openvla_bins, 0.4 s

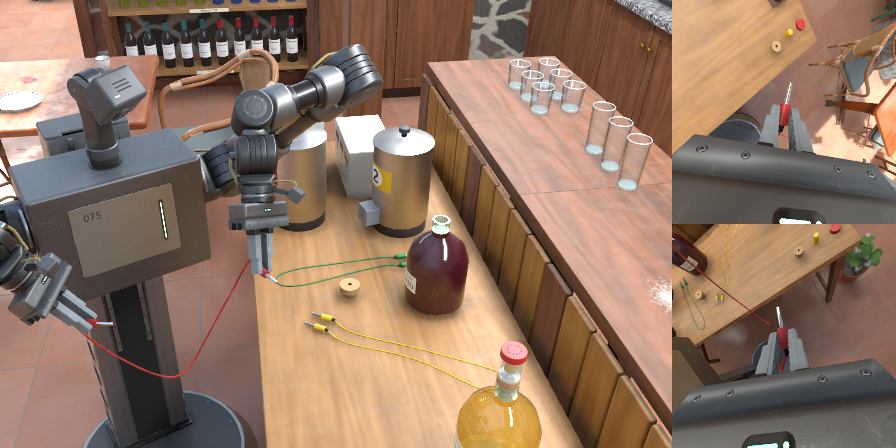R -432 167 1193, 59 63 51, -11 68 -72, 13. L -139 80 1292, 5 100 6, -65 8 -76, 14. Base. Camera 1180, 0 -83 -56

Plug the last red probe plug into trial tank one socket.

128 128 128 128 128 128 1 128 128 128 128 128 128 0 28 128 128
